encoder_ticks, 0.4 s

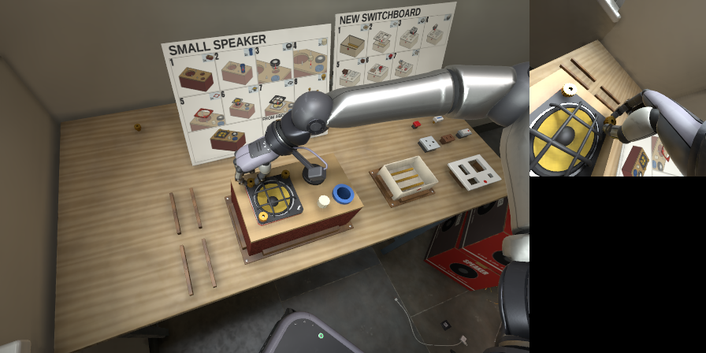R joints 121 69 47 110 -76 -37 -13, 486 -192 145, 0 0 -100, 71 71 0, 6, tips 14 26 105, 14 51 105, 6 37 52, -9 36 47. Torso joints 803. Base. Camera 338 49 630, 23 -47 -85, -82 -56 9
3423,2831,2587,3303,1179,1623,1897,6,14,26,105,14,51,105,6,37,52,-9,36,47,803,0,0,2048

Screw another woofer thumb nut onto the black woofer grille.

3453,2828,2561,3417,758,1557,2570,0,15,42,99,15,36,100,6,38,52,-9,36,47,802,0,0,2048
